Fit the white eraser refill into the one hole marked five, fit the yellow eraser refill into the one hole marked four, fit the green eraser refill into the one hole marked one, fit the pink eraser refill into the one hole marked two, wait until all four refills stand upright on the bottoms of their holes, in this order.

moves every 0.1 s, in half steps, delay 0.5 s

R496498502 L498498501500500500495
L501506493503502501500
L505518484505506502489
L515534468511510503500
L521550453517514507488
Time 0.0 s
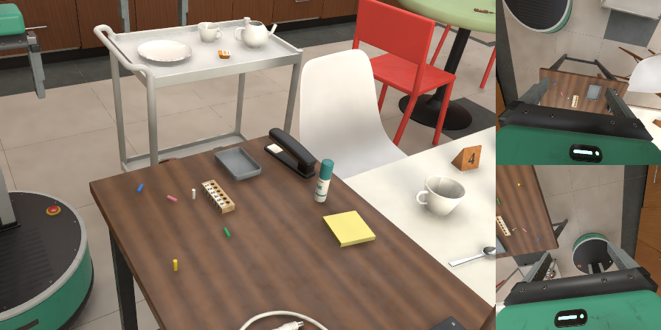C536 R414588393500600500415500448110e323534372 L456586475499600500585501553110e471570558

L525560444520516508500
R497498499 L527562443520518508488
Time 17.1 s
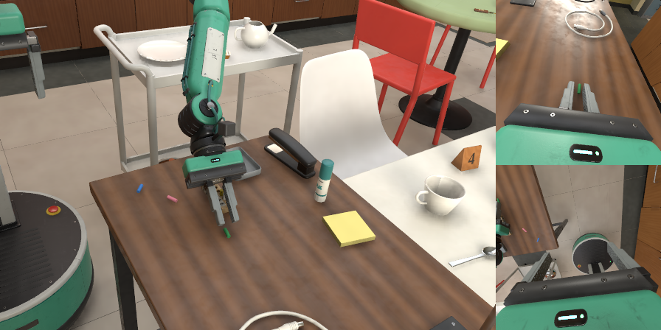C536 R414588393500600500415500448110e323534372 L500650402531559425407500462018e479572525

L498504496
L499504498
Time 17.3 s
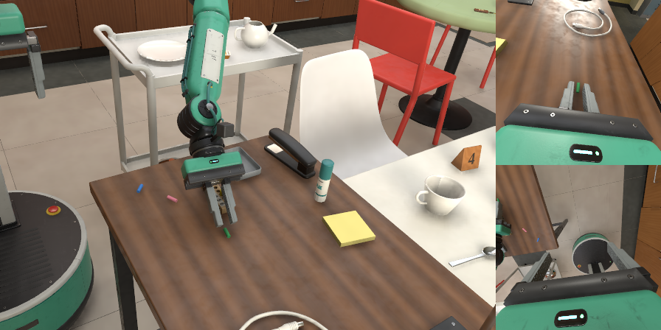C536 R414588393500600500415500448110e323534372 L499651402530559425407500463018e479573525

L499504498
L498498501
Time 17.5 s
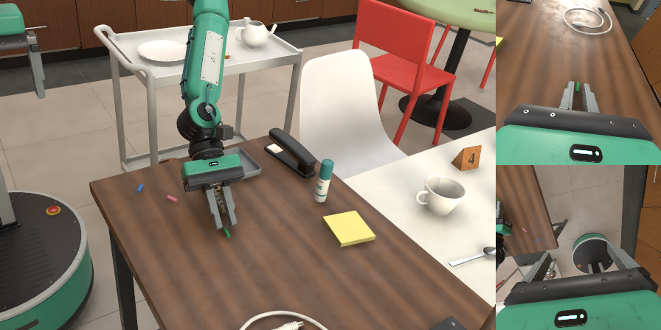C536 R414588393500600500415500448110e323534372 L499652402530559425407500463018e479573524

hold
hold
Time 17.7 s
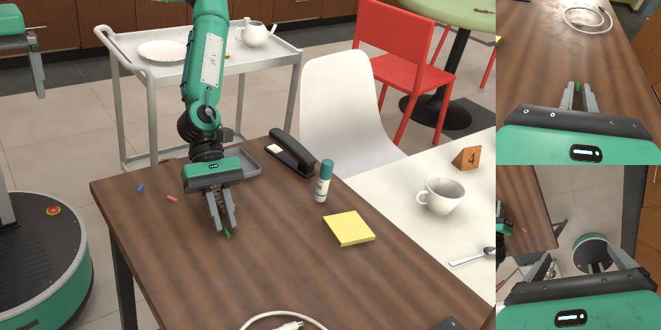C536 R414588393500600500415500448110e323534372 L499653401530559425407500463018e479574523

hold
hold
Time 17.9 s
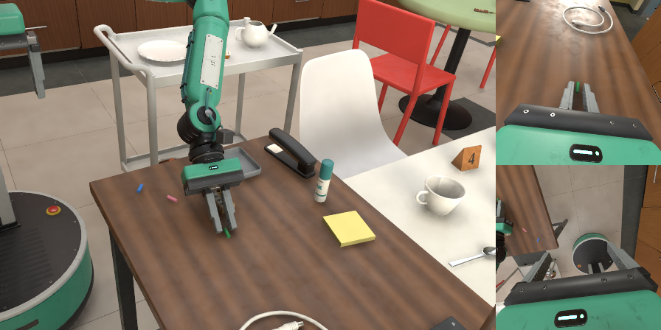C536 R414588393500600500415500448110e323534372 L499653401530559425407500463018e479575523

hold
L498498501500500500491
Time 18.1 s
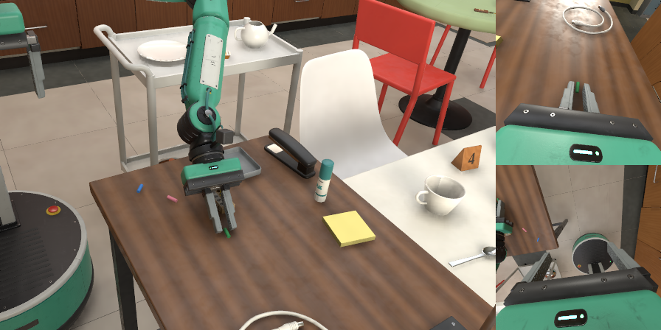C536 R414588393500600500415500448110e323534372 L499653401530559425407500463018e479574523

hold
L499498503499500498493
hold
L498498501
